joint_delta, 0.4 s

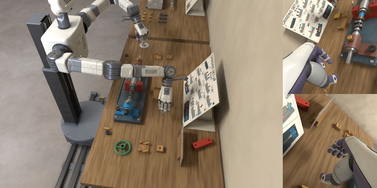R joints 94 11 -117 36 -100 93 -65, 722 -281 79, 1 0 -100, -1 -100 0, 58, tips 15 11 124, 21 83 125, 4 84 125, -12 84 122, -26 83 111. L joints 112 66 -103 119 96 -56 9, 490 202 192, 0 0 -100, -71 71 0, 17, tips 15 -24 124, 15 -70 126, 7 -43 74, -10 -40 66, -21 -39 59. Torso joints 636. Base. Camera 691 -1166 1145, -10 67 -74, 99 14 0

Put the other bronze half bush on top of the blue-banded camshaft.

R500504500502500497499501t500500500i500499500m500500500r500500500l499504498 L501494500501497499508499t500500500i500500500m500500500r500500499l500500500 B500581501
